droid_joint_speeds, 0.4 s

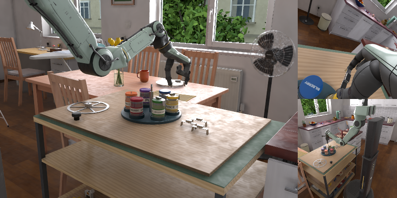R joints -4 32 80 -21 -81 33, 770 -14 166, 0 0 -100, 85 -53 0, 36, tips 19 19 149, 18 95 150, 8 54 76, -13 52 68. Torso joints 772. Base. Camera -305 -811 457, 71 65 -27, 67 -74 1

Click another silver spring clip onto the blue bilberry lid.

[-0.18, -0.04, 0.03, 0.18, 0.11, -0.30, 0.82, 0.000, 0.000, 0.000, 0.000, 0.000, 0.000, 0.000, 0.000, 0.000, 0.000, 0.000, 0.000, 0.000, 0.000, 0.000, 0.000]
